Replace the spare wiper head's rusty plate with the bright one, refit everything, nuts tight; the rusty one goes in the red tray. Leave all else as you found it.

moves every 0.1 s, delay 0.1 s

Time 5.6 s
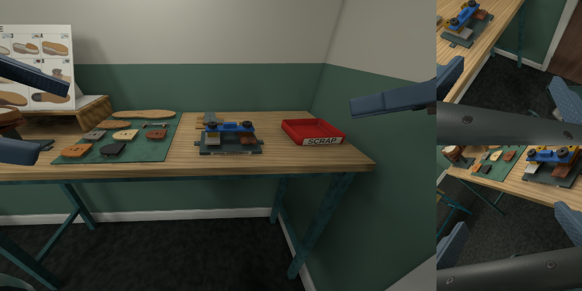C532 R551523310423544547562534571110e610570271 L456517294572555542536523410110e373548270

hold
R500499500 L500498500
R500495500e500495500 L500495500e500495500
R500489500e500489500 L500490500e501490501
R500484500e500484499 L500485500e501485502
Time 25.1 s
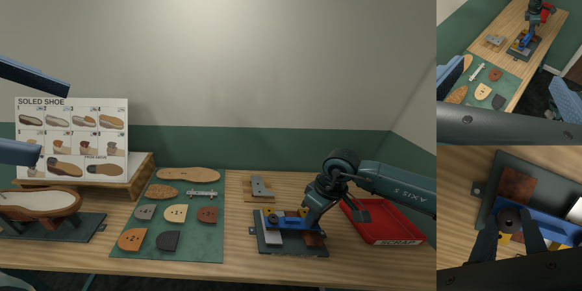C532 R570615324499600501414500449028e619553267 L456517294572555542536523410110e373548270

R500499499500546499500
R500500499501556499500
R501500500501556500500e500501500
R500500501501556501500
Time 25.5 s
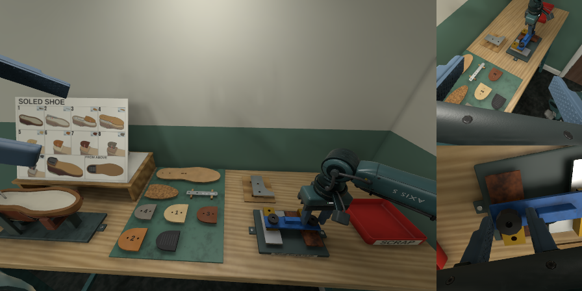C532 R570615324501600500400501509041e619554268 L456517294572555543536523410110e373548271

R500500500501556501500
R500500500501555501500
R500500500501556501500
R500500500501556501500
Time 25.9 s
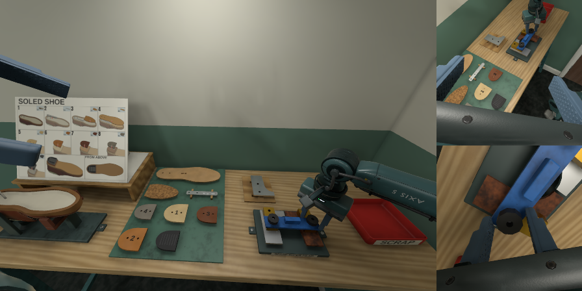C532 R570615324501600501439500580041e619555267 L456517294572555542536523410110e373548271

R500500500501555501500
R500500500501556501500e500501500
R500501500501556501500
R500500500501556501500
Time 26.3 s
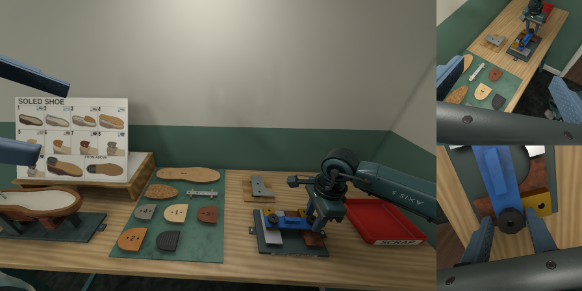C532 R570615324501600500518499598041e619557267 L456517294572555543536523410110e373548271

R500500500501555501500
R500500500501556501500
R500500500501556501500
R500500500501556501500
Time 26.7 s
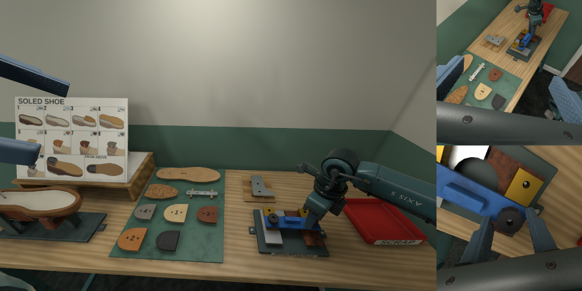C532 R570615324501600500584499554041e619558267 L456517294572555543536523410110e373548270

R500500500501555501500
R500500500501556501500e499503500
R500500499500555500500
R500500500500555500500
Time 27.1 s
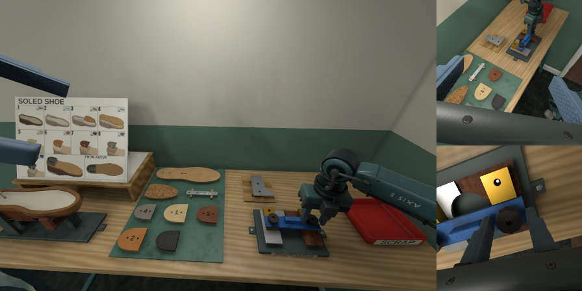C532 R570615324501600500597499475041e618561267 L456517294572555542536523410110e373548270

R500500500501555501500
R500500500502556501500
R500501500501556501500
R500500500501556501500
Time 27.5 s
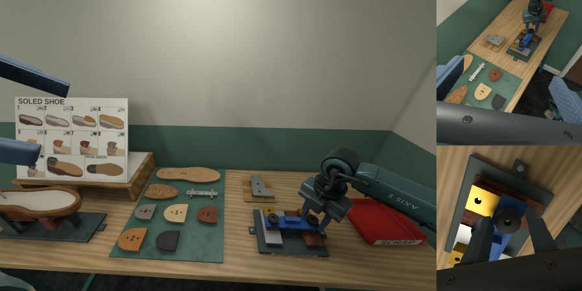C532 R570615324501600501548500412041e618563266 L456517294572555543536523410110e373548271

R500500500501556500500e499503500
R500500500501556500500
R500500500501548501460
R500500500500510500460
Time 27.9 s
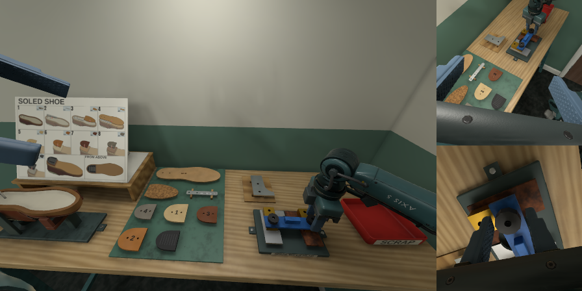C532 R570615324502600500469501405041e617565266 L456517294572555542536523410110e373548270

R500500500499469499460
R500500500499449499500
R500500500499445500500
R500500500499444500463
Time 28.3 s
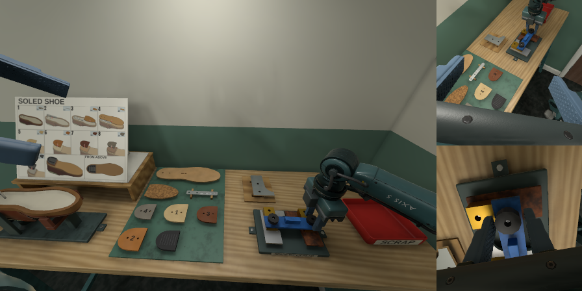C532 R570615324502600501512500401033e617564266 L456517294572555542536523410110e373548270

R500500498498444499500
R500500499498444499500
R500500499498445499500
R500500499498445499500
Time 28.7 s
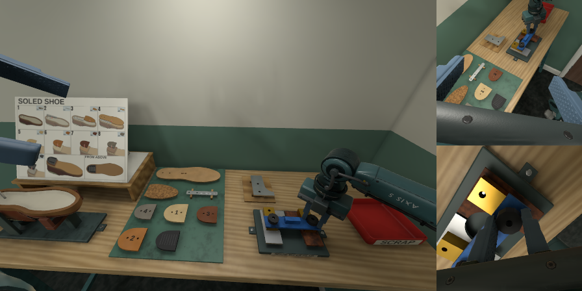C532 R570615324501600501581500441031e618562266 L456517294572555543536523410110e373548270

R500500499498444498500
R500500499499444498500
R500500499499444498500
R500500499499444498500
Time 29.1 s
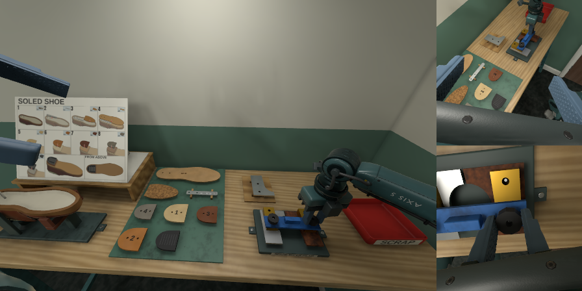C532 R570615324500600501598500518031e618560266 L456517294572555543536523410110e373548270

R500500499499444497500e500491503
R500500499499444497500
R500500499499444498500
R500500499499444498500
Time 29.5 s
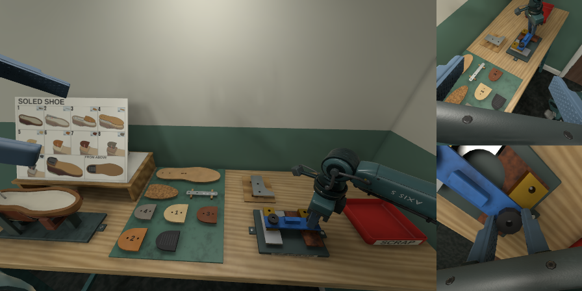C532 R570615324501600500553500585031e619558267 L456517294572555542536523410110e373548270

R500499499499444498500
R500499499499444499500
R500499499499444499500
R500499499499444499500
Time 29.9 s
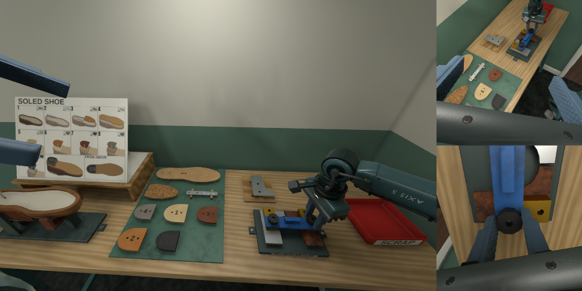C532 R570615324501600501474500596031e619556267 L456517294572555542536523410110e373548270

R500499499498444498500
R500499499498444498500
R500499499498444498500
R500500499498444498500
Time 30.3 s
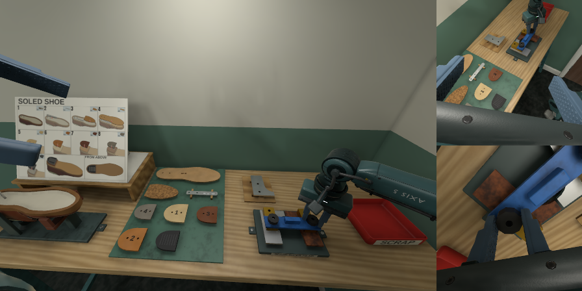C532 R570615324500600501411500546031e619555267 L456517294572555542536523410110e373548270

R500500498498444498500
R500500498498444498500
R500500499498448497500
R500500499499467498500
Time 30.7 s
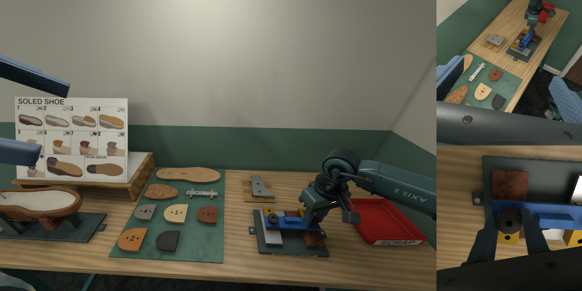C532 R570615324500600500406500467031e619553267 L456517294572555542536523410110e373548270

hold
hold
hold
R500500499500523499511
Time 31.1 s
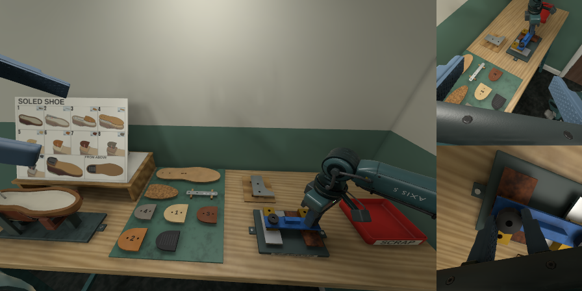C532 R570615324500600500414500449031e619553268 L456517294572555542536523410110e373548270

R500500499501546499500e500500500
R500499500501555500500
R500500500501556500500
R500501500501556501500
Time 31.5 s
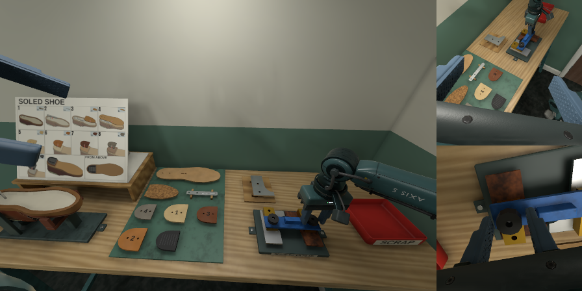C532 R570615324501600500400501509042e619553268 L456517294572555543536523410110e373548271

R500500500502556501500
R501499500501555501500
R500500500501556501500
R500501500501555500500e500501500
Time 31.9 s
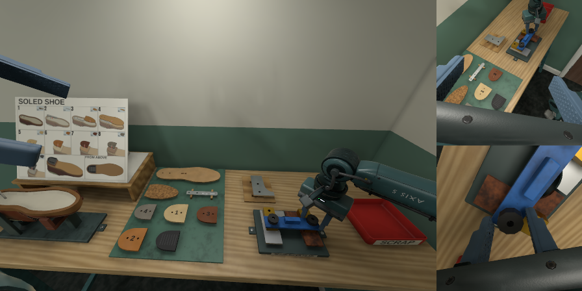C532 R570615324501600500440501580042e619555267 L456517294572555542536523410110e373548271

R500500500501555500500
R500499500501556501500
R500500500501556501500
R500500500502555501500
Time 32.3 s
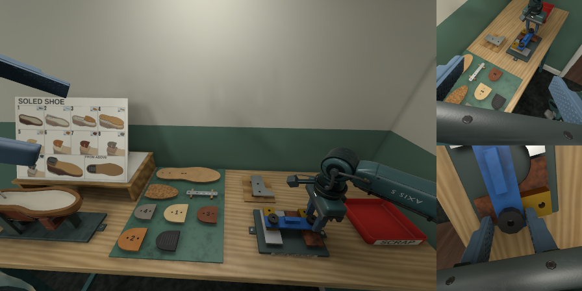C532 R570614324501600500518500598042e619556267 L456517294572555542536523410110e373548271

R500500500501555501500
R500500500501556501500
R500501500501556500500
R499500500501556500500e499501501
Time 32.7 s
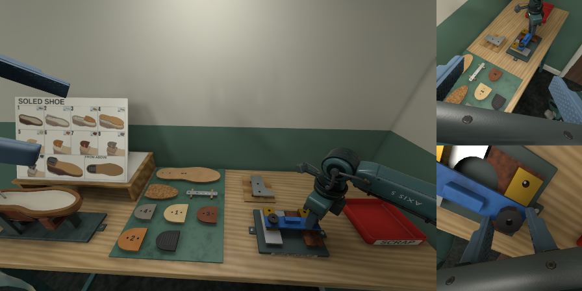C532 R570615324501600500584499554042e618559267 L456517294572555543536523410110e373548270

R500500500501556501500
R500500500501555501500
R500500500501555501500
R500500500501555500500
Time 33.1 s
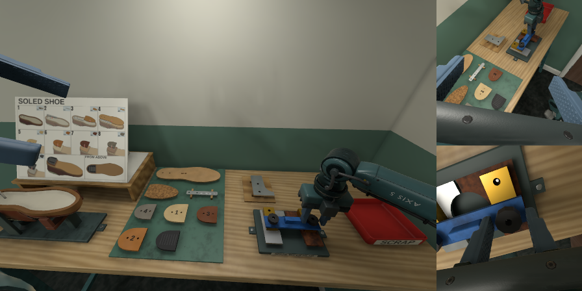C532 R570614324501600500597499475042e618560267 L456517294572555542536523410110e373548271

R500501500501555500500
R500500500501556501500
R500500500501556501500
R500500500501555500500
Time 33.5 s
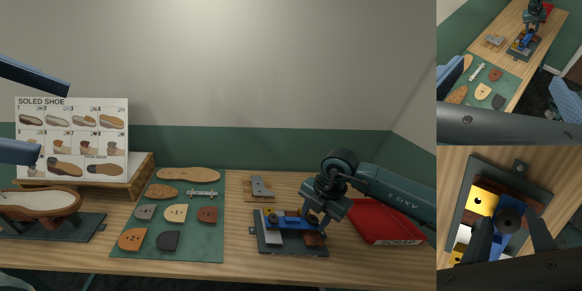C532 R570615324501600500548499412042e618563267 L456517294572555542536523410110e373548270

R500500500501556500500
R500500500501556501500e500503499
R500500500501548501460
R500500500500510500460
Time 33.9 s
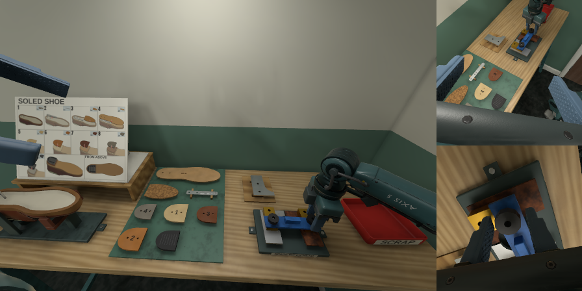C532 R570614324501600500469500405041e617565266 L456517294572555542536523410110e373547270

R500500500500468499463
R499500499499448499500
R499500498498444499500
R499500498498443499500
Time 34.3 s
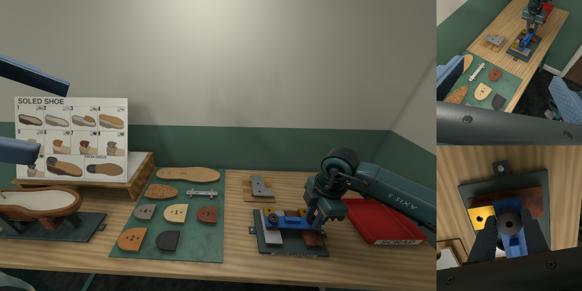C532 R570614324502600501510500401030e617564266 L456516294572555543536523410110e373547270

R499500498498442499500
R499500498498442499500
R499500498498442499500
R499500498498443499500
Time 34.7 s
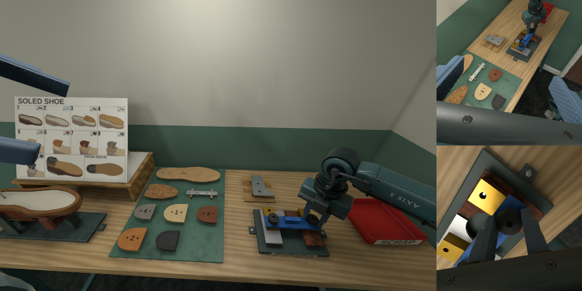C532 R570614324501600501580500440030e618562266 L456516294572555542536523410110e373547270

R499500497498443498500
R500500497498443498500
R500500497498443498500
R500500497498443498500
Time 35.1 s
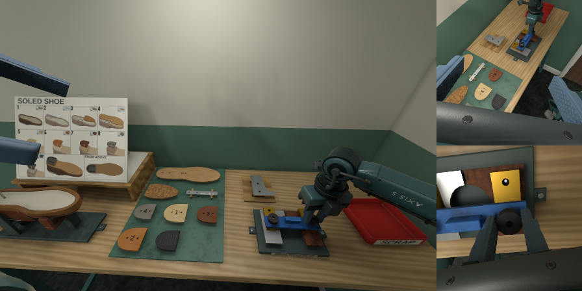C532 R570614324500600501598500518030e618560266 L456516294572555542536523410110e373547270

R500500498498443497500
R500500498498443497500
R501500498499443498500
R501500498499443499500e502492500
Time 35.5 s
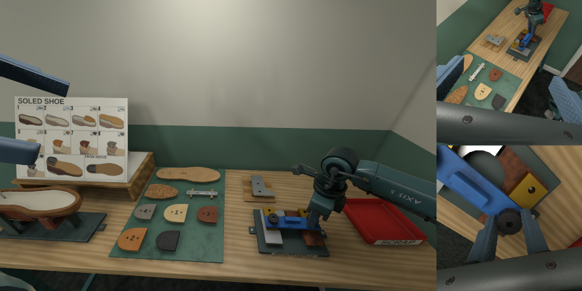C532 R570614324501600500554499584030e618558267 L456516294572555542536523410110e373547270

R501500498499443499500
R501500498499442499500
R501500498498443498500
R501500499498443498500
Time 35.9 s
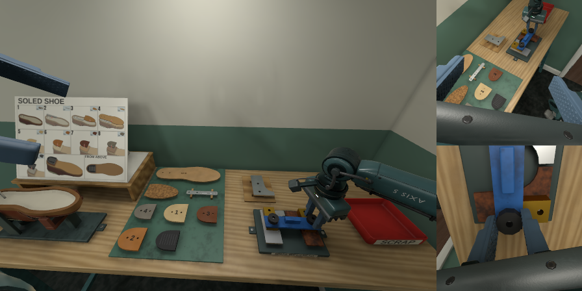C532 R570614324500600501475499597030e619556267 L456516294572555542536523410110e373547270

R501500499498443498500
R501500499498444499500
R501500499498444498500
R501500499499444498500
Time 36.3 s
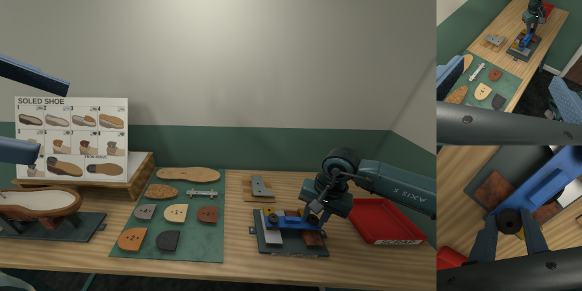C532 R570614324500600500411500546030e619554267 L456516294572555543536523410110e373547270

R501500499499444498500
R500500500499445498500
R500500500499448498500
R500500500499467498500
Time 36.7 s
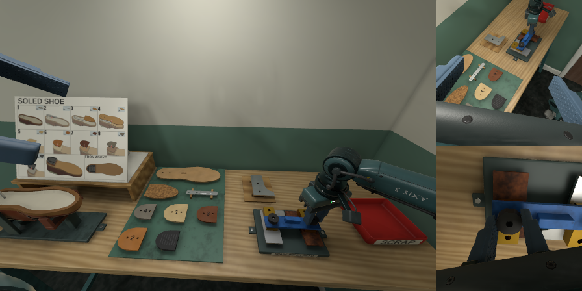C532 R570614324500600500406500467030e619553267 L456516294572555543536523410110e373547270

R500500500500487498500
hold
hold
R500500500501523500512
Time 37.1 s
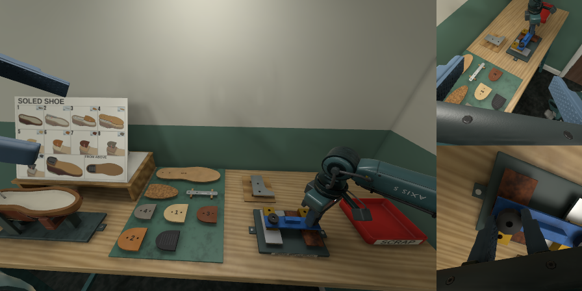C532 R570614324501600499414500449030e619553268 L456516294572555542536523410110e373547270

R500500500502546500500e500499500
R500500500502556500500
R500500500501556500500
R500501500501556501500
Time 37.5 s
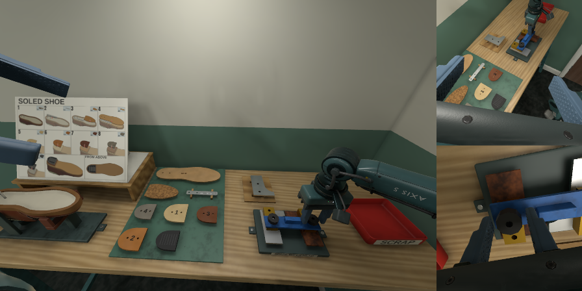C532 R570614324501600500400501510042e619553268 L456517294572555543536523410110e373548270

R500500500501556501500
R500500500501555501500
R500500500501555501500
R500500500501556501500
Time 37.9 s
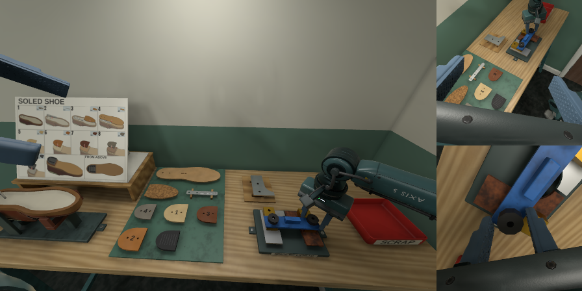C532 R570614324501600500439501579042e619555268 L456517294572555542536523410110e373548270

R500500500501556500500
R500500500501556500500e500501500
R500500500501555501500
R500500500502555501500
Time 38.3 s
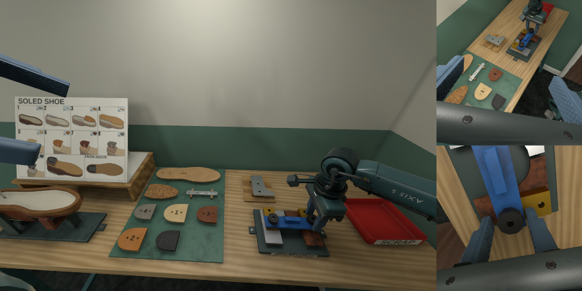C532 R570614324501600500517500598042e619556267 L456516294572555543536523410110e373547270

R500500500502556501500
R500501500501556501500
R500500500501556501500
R500500500501555501500
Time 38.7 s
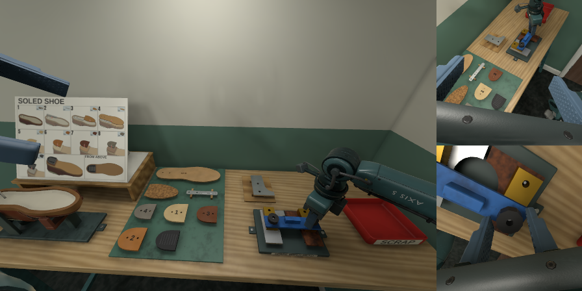C532 R570614324501600500584499554042e619558267 L456516294572555543536523410110e373547270

R500500500501555501500
R500500500501556501500e499502500
R499500500501556501500
R499501500501555501500
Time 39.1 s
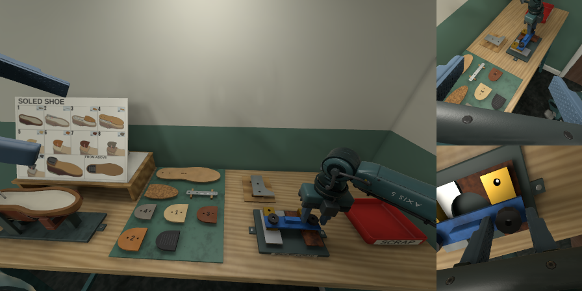C532 R570614324501600501597499475042e618560267 L456517294572555543536523410110e373548270

R500501500501555501500
R500500500501556501500
R500500500501556501500
R500499500501556501500
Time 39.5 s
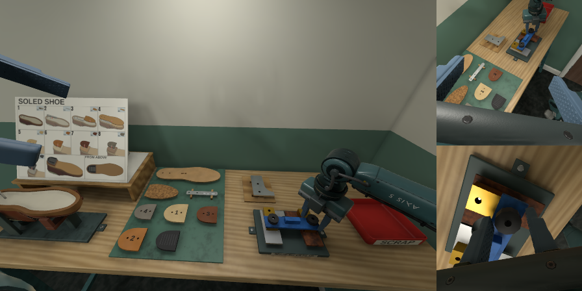C532 R570615324501600501548500412042e618563266 L456517294572555542536523410110e373548271

R500500500501555501500
R500500500501555501500e499503500
R500500500500548501460
R500500500500511501460
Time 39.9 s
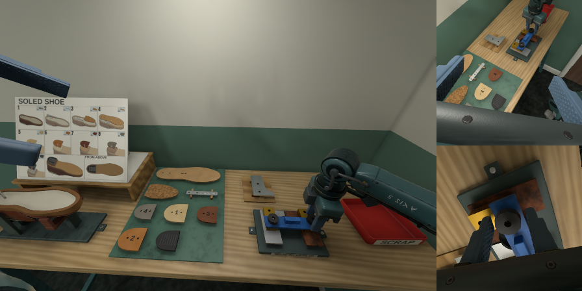C532 R570614324501600501470501405042e617565266 L456517294572555543536523410110e373548271

R500500500500470500462
R500500498499448499500
R500500499499443498500
R500500499499443498500
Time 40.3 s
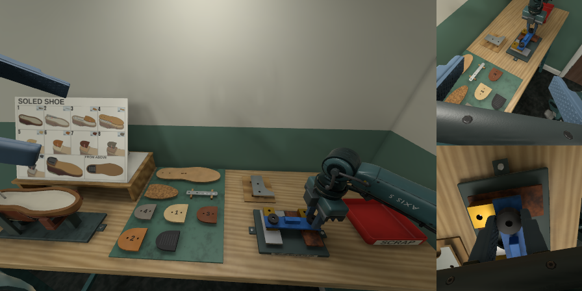C532 R570614324500600501511501401029e617564266 L456517294572555542536523410110e373548270

R500500499499443498500
R500500499498445498500
R500500499498444498500
R500500499499444498500
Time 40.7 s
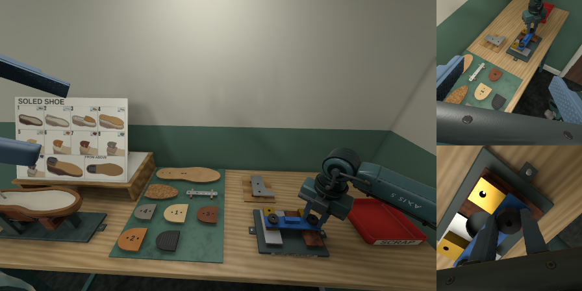C532 R570614324500600501581501441029e618562266 L456517294572555543536523410110e373548270

R500500499499444498500
R500500499499444497500
R500500499499445497500
R500500499499445497500
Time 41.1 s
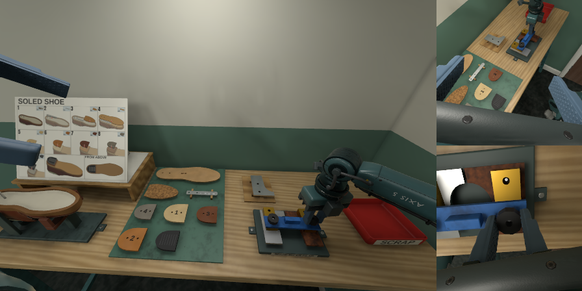C532 R570614324499600501598501519028e618560266 L456517294572555542536523410110e373548270

R500500499499444497500
R500500499500444497500
R500500499500444498500e501493501
R500500499500444498500
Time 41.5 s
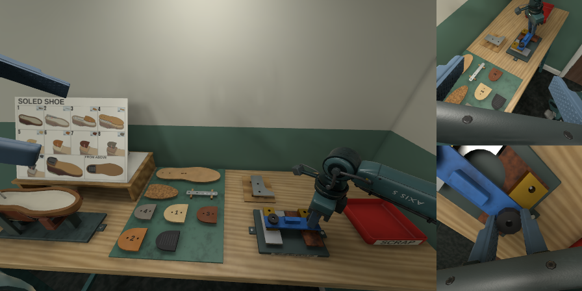C532 R570614324500600500553500585028e619558267 L456517294572555542536523410110e373548270

R500500499500444498500
R500500499499444498500
R500500499499444498500
R500500499499445499500
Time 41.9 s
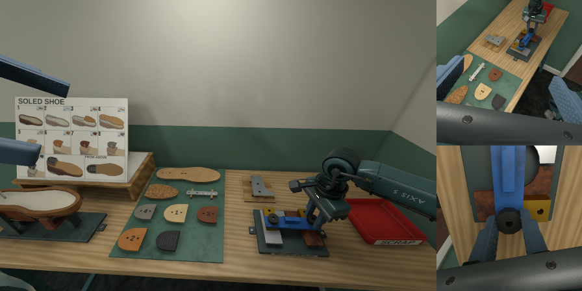C532 R570614324501600501473499596028e619556267 L456517294572555542536523410110e373548270

R500500499499445499500
R500499499499444499500
R500499499499444499500
R500498499498444498500
